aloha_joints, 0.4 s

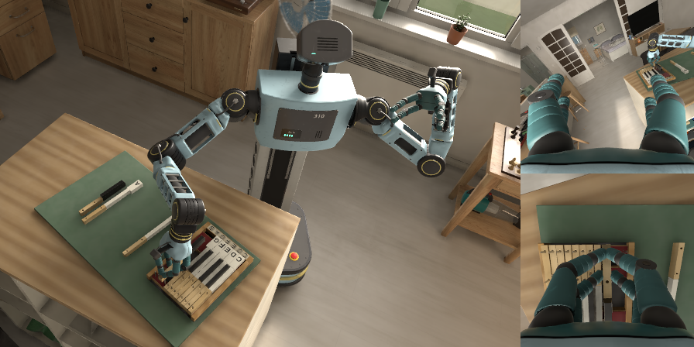R joints 55 53 -35 88 -132 105 -32, 559 -425 97, 24 -25 -94, -70 -72 2, 0, tips 18 -7 130, 19 5 131, -19 11 130, -19 -11 131. L joints 43 49 50 140 -69 97 -92, 279 258 440, 74 -66 -8, -63 -65 -42, 112, tips 19 66 131, 19 -66 131, -19 -66 131, -19 66 131. Torso joints 657. Base. Camera 1109 -341 1184, -63 14 -76, 8 99 12
[0.756, 0.853, 0.880, 2.449, -1.204, 1.700, -1.600, 1.00, 0.019, 0.066, 0.131, 0.019, -0.066, 0.131, -0.019, -0.066, 0.131, -0.019, 0.066, 0.131, 0.963, 0.918, -0.606, 1.538, -2.312, 1.829, -0.558, 0.00, 0.018, -0.007, 0.130, 0.019, 0.005, 0.131, -0.019, 0.011, 0.130, -0.019, -0.011, 0.131, 0.657, 0.000, 0.000, 0.000]

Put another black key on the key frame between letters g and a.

[0.756, 0.852, 0.880, 2.449, -1.204, 1.700, -1.602, 1.00, 0.019, 0.066, 0.131, 0.019, -0.066, 0.131, -0.019, -0.066, 0.131, -0.019, 0.066, 0.131, 0.963, 0.907, -0.618, 1.529, -2.322, 1.813, -0.554, 0.00, 0.018, 0.008, 0.122, 0.019, -0.018, 0.117, -0.019, -0.011, 0.118, -0.019, 0.012, 0.119, 0.657, 0.000, 0.000, 0.000]
